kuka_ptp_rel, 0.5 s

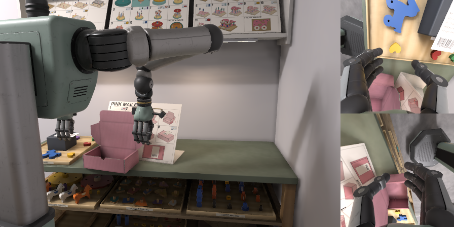R joints 99 41 -112 131 -71 -9 -1, 399 -161 166, 7 3 -100, -100 2 -7, 30, tips 0 -25 145, 23 23 147, 0 23 147, -23 23 147. L joints 99 57 -118 120 -69 -12 -10, 444 303 128, 8 5 -100, 94 33 10, 62, tips 0 41 145, 23 -39 147, 0 -39 147, -23 -39 147. Torso joints 859. Base. Camera -587 -683 508, 90 37 -21, 38 -93 -2

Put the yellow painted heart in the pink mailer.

R: PTP_REL {A1 0.02, A2 0.06, A3 0.00, A4 0.14, A5 -0.01, A6 -0.06, A7 0.08}
R: GRIP(29.9)
L: PTP_REL {A1 -10.55, A2 -3.19, A3 -0.65, A4 -12.33, A5 8.78, A6 2.30, A7 -3.97}
L: GRIP(62.3)
